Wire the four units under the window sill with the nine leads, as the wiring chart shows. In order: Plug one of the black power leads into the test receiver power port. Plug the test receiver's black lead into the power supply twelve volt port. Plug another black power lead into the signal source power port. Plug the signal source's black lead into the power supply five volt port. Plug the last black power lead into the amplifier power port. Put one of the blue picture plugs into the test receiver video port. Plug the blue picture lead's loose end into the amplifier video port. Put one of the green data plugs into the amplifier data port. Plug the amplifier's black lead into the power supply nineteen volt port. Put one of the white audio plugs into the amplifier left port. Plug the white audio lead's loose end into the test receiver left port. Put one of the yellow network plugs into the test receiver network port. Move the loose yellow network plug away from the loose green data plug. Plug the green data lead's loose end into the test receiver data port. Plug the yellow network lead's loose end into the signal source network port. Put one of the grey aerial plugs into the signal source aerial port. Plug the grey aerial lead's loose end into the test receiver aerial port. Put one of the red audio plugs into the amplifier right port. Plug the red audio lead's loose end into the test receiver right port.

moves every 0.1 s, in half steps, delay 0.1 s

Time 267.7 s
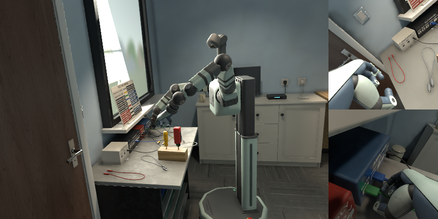C514 R451675752444583506533516593002t513528589i515550591m506537559r492534553e516586727 L492609565503598517599500486013t514479591i514442592m506463562r492466556e576527565

Rt502494501i499505501m500500502
Rt502495501m500500503
Rt501498500
Rt500501500i500502501
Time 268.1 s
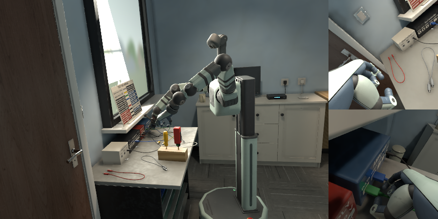C514 R451674752444582506533516593011t515522591i515555591m506536562r492534555e516586726 L492609565503598517599500485013t514479591i514442592m506463562r492466556e576527565

R504498505
R512490504t499502500
R522482502
R529478497
R535476495i500499500
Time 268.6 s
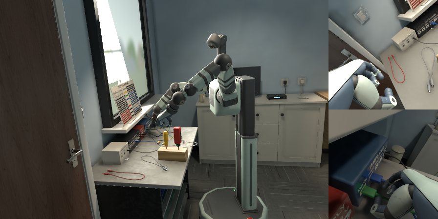C514 R454672752444582506533516593010t514524591i515556592m506536562r492534555e516580729 L492609565503599517599500485013t514479591i514442592m506463562r492466556e576527566

R544470491
R554464489
R562460488
R564460487
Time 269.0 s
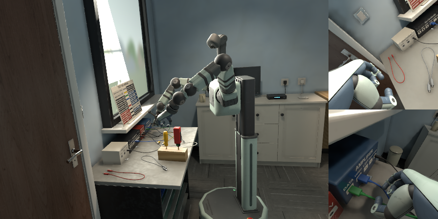C514 R464665750443582505532516593009t514524591i515555592m506536562r492534555e519569734 L492609565503599517599500485013t514479591i514442592m506463562r492466556e576527566

R554466489
R540476493
R520488496
hold
